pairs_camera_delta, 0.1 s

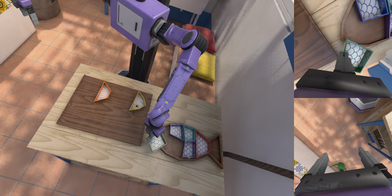R -687 -472 902, -19 50 85, 76 62 -20, 94. L 27 192 812, -10 59 80, 65 65 -39, 3. Base. Camera 879, 19 -50 -85

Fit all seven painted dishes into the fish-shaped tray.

R: position x=+0 y=+0 z=+0 | L: position x=+35 y=+12 z=+1 rotation rx=+2.2 ry=-5.6 rz=-11.0 grip=-3 | base forward=+0 left=+0 turn_left=+0.0
